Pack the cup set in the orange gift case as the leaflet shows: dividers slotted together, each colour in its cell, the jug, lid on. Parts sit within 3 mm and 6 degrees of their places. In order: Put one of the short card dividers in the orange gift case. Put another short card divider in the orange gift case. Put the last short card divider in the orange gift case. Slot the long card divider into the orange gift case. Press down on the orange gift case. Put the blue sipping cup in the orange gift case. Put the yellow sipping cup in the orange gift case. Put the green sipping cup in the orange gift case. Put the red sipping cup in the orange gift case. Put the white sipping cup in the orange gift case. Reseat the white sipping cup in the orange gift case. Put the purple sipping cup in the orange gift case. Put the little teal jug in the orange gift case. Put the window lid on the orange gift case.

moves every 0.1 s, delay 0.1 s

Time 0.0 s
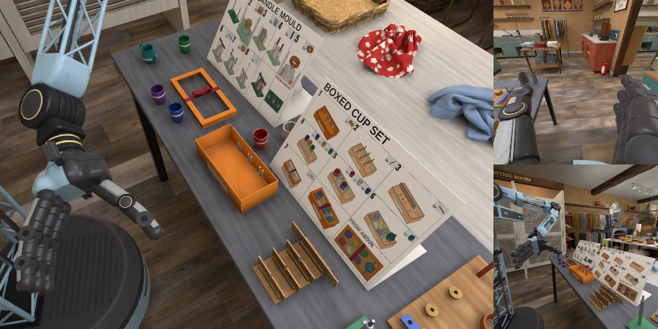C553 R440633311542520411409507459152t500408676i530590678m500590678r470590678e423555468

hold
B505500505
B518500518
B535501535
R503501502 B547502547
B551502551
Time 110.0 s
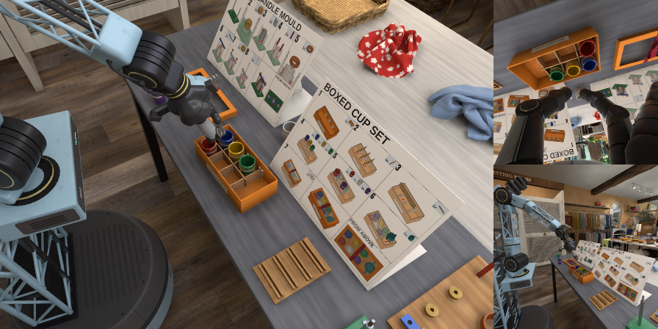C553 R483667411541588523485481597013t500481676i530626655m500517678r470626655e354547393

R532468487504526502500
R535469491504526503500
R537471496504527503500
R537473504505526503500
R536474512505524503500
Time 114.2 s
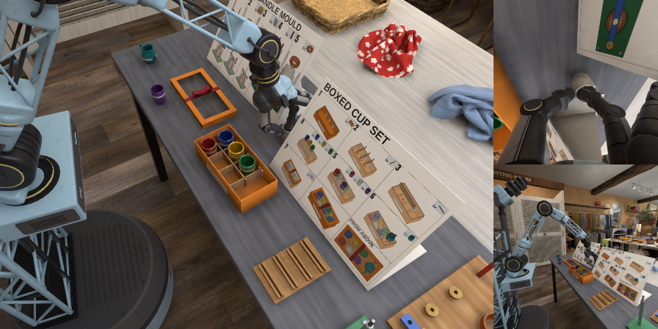C553 R525701437528596494583479552000t500488676i530626655m500511678r470626655e420566405

Rt500508498m500490497
Rt500509497m500487495
Rt500509495m500485493
Rt500508494
hold
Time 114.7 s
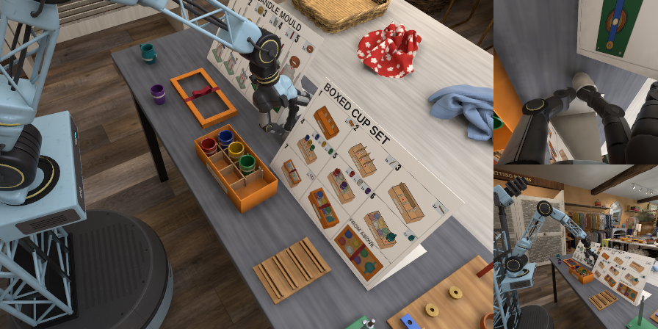C553 R525701437528596494583479551000t500489675i530626655m500510678r470626655e420566405

hold
hold
R500487500
R500473500
R500454499
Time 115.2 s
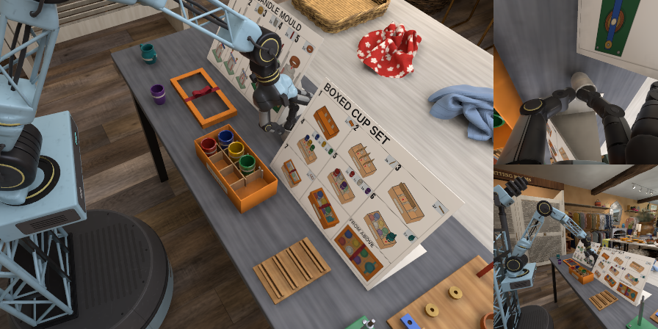C553 R526696437528596494583479552000t500488674i530626655m500510677r470626655e417564404

R500443498
R500434497
R500432496500499500500
R500433493500498499500
R500433490500496499500
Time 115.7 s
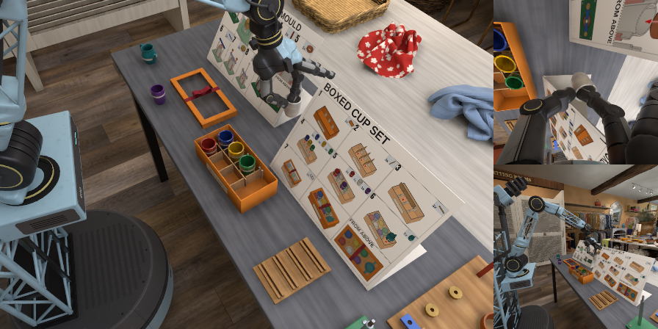C553 R526665435529596495582478553000t500488674i530626655m500510677r470626655e404557400

R499433487501495498500
R500434483501494496500
R499437476500493495500
R498442469500490493500
R495455457499487491500
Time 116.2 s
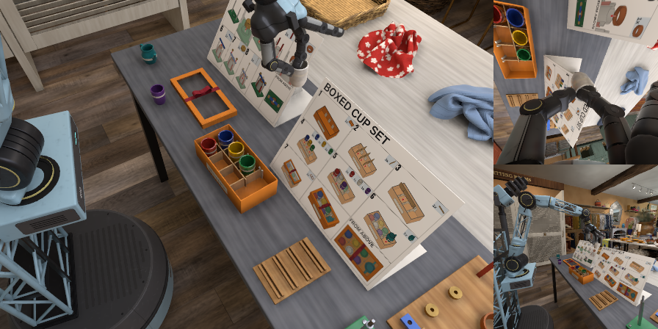C553 R525633426536593500573472562000t500488674i530626655m500510677r470626655e389552395

R492469449498483489500
R489490449497482489500
R488507454496481490500
R485518460495481492500
R480522468494480495500
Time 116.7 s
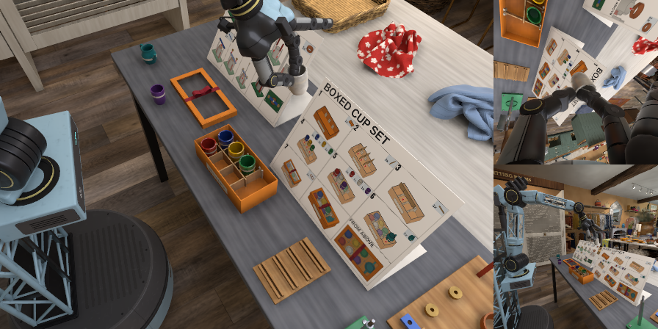C553 R520629402551586509545465582000t500488674i530626655m500510677r470626655e371548391

R476525477493479497500
R474528484492477498500
R469530491492475499500
R465532499493473500500
R461536507493471502500
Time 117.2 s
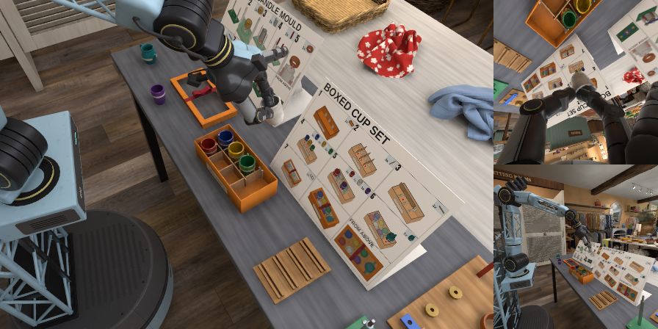C553 R506643396549585519506475597000t500488674i530626655m500510677r470626655e362548391

R459541513492468503500
R460545516492466507500
R464547517493467512500
R473545514494471516500
R480542511495475518500
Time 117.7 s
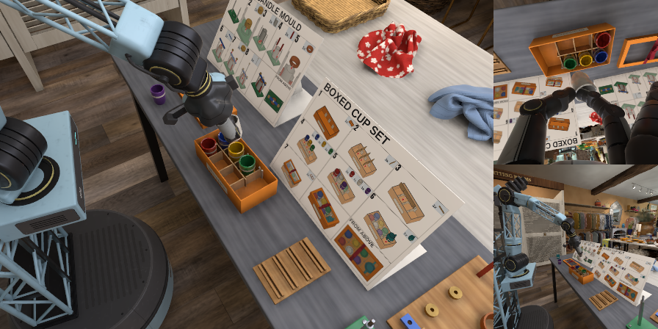C553 R487665403523593528457484589000t500488674i530626655m500510677r470626655e367548390

R487536507497481515500
R493531504498489510500
R497523501499495505500
R499516501
R500511500
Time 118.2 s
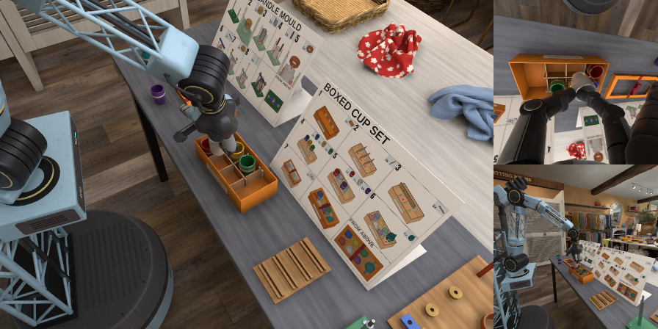C553 R483679405504596528443479580000t500488674i530626655m500510677r470626655e382550388

R500507500
R500505500
hold
R500501500
R500500500
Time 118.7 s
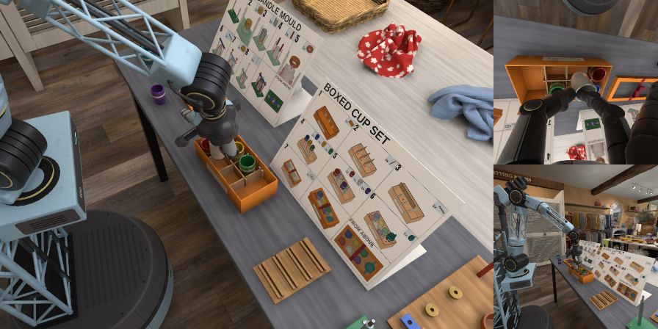C553 R482682405504596528444479580000t500488674i530626655m500510677r470626655e384551388

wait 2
R498505503500500499500
R497511505499500498500
R497517505
R499520503
R500523501
